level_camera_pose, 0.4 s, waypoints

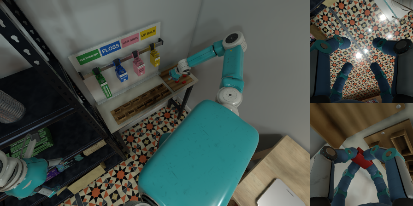R 145 848 748, -25 90 35, -72 7 -69, 22, tips 0 -17 122, 13 0 120, 0 19 123, -12 0 120. L -289 459 26, -1 100 0, 66 0 75, 48, tips 0 31 123, 30 0 124, 0 -30 124, -30 0 124. Base. Camera 976, 1 86 52, 100 -1 0
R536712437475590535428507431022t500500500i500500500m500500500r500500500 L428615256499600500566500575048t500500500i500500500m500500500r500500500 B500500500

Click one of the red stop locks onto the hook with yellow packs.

R527693436454564562423506437008t500534471i463500464m500455450r536500464
